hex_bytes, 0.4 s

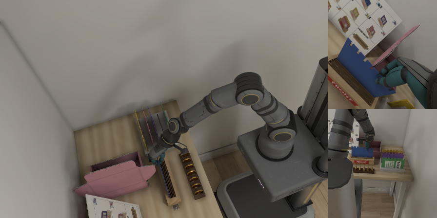R -171 1257 610, -2 100 -5, -94 -4 -34, 0, tips 13 34 105, 19 45 106, 3 44 105. Base. Camera 2195, -10 82 57, 99 12 0

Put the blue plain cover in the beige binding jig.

80A7F98E78037CA7FCFFF800800800800800800800800800800800800
